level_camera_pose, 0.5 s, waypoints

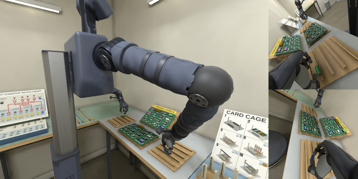R 172 452 590, -6 100 -2, -14 1 99, 7, tips 18 31 107, 18 62 108, 7 44 67, -10 41 59, -22 41 54. L -117 463 1169, 0 100 0, -63 0 78, 24, tips 17 -19 107, 17 -74 107, 7 -43 74, -10 -40 66, -21 -39 60. Base. Camera 506, 0 18 98, 100 0 0
R543613398494600498486501599007t500500500i500500500m500500500r500500500l500500500 L471616542500600500437500578024t500500500i500500500m500500500r500500500l500500500 B500500500

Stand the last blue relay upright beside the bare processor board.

R531613404545589508483500599000t500502499i501496498
